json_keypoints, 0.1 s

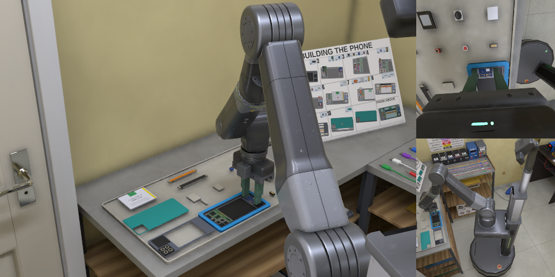R 559 -76 21, 0 0 -100, -93 -37 0, 35. Base. Camera -556 429 866, 83 -28 -48, -32 -95 1
{"arm": {"points": [558.7, -75.5, 141.5, 584.4, -65.4, 21.4, 532.9, -86.1, 21.5]}, "base": [0.0, 0.0, 0.000]}

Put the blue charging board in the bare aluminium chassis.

{"arm": {"points": [558.5, -75.7, 143.7, 584.3, -65.6, 23.7, 532.9, -86.2, 23.8]}, "base": [-0.1, 0.0, 0.000]}
